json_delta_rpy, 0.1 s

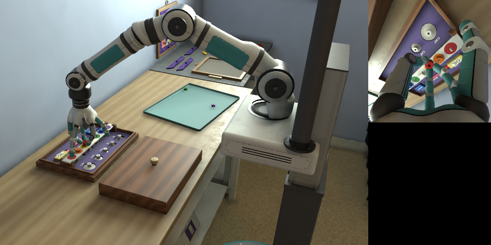R 699 162 98, 0 -1 -100, 98 -21 0, 15, tips 0 -16 146, 89 -29 145, 8 13 146, -10 13 146, -89 -29 145. Base. Camera -75 1198 866, 30 -83 -48, -93 -36 4

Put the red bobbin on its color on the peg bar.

{"arm": {"position": {"x": 6.9, "y": 13.5, "z": -2.8}, "rotation": {"roll": 0.1, "pitch": 0.1, "yaw": 1.3}, "grip": 0.00}}
